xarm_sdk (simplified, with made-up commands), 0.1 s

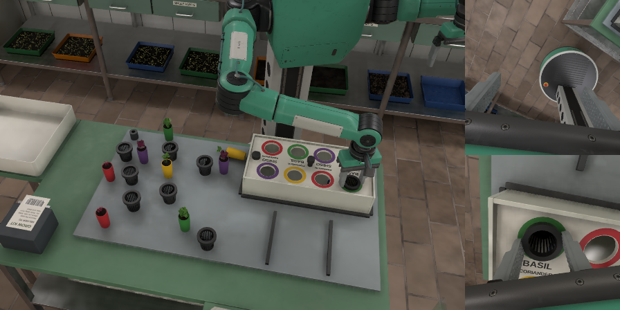R 627 -12 103, -1 0 -100, 0 -100 0, 51. L 398 332 338, 0 0 -100, 0 -100 0, 110. Base. Camera 1403 -512 1110, -68 12 -73, 17 99 1
right.set_servo_cartesian([627.0, -11.7, 102.9, 179.7, 0.3, 0.0])
right.set_gripper_position(397)
left.set_servo_cartesian([397.7, 331.9, 338.1, 180.0, 0.0, 0.0])
left.set_gripper_position(850)
base.move(0.0, 0.0, 0.0)

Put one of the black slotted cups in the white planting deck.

right.set_servo_cartesian([627.0, -11.8, 102.2, 179.7, 0.4, 0.0])
right.set_gripper_position(513)
left.set_servo_cartesian([398.0, 331.8, 338.0, 180.0, 0.0, 0.0])
base.move(-0.1, 0.1, 0.0)
